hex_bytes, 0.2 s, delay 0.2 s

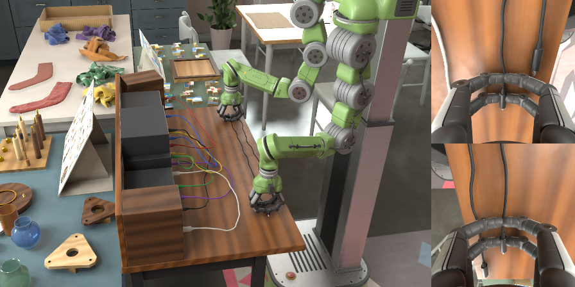R 78 1026 1859, 0 100 0, -98 0 -19, 0, tips 18 -6 130, 18 7 130, -18 11 129, -18 -11 129. L 179 1026 1231, 0 100 0, 99 0 16, 0, tips 19 6 130, 18 -4 130, -18 -11 129, -18 11 129. Base. Camera 1022, 1 53 85, 100 -1 0

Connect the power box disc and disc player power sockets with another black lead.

7FD8127098018007E9FFF80080080080080080080080080080080080080E7E86EF7FE80081BFFF800800800800800800800800800800800800800800800
